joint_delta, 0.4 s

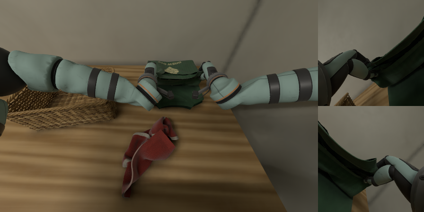R joints 128 70 -118 119 26 -76 142, 674 -183 131, 71 0 -71, 71 2 71, 2, tips 13 27 106, 18 41 105, 3 42 107. L joints 122 44 -101 107 46 -98 144, 671 26 131, 71 1 -70, -70 -1 -71, 2, tips 12 -28 105, 18 -42 106, 4 -42 106. Torso joints 106. Base. Head 0 30. Camera 254 -1 398, 66 0 -75, 0 -100 0

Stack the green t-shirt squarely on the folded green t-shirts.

R479498489528497471528498t505540478i495475485m502485491 L475490501525516456532498t506461478i496526484m500513492 B500500500 E500501
